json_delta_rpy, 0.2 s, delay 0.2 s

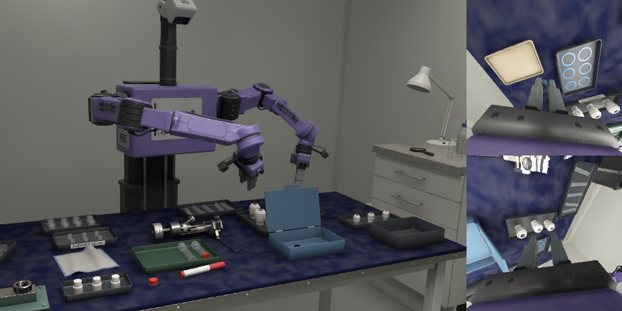R 434 106 183, -50 37 -78, -87 -21 45, 27. L 258 470 94, 4 -17 -98, 83 -55 13, 13. Base. Camera 1720 -790 581, -82 53 -20, 54 84 4

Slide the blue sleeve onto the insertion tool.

{"right": {"position": {"x": -0.9, "y": -5.7, "z": -1.4}}, "left": {"position": {"x": 21.4, "y": -41.4, "z": 3.6}, "rotation": {"roll": -6.0, "pitch": -1.6, "yaw": -2.5}, "grip": 0.10}}
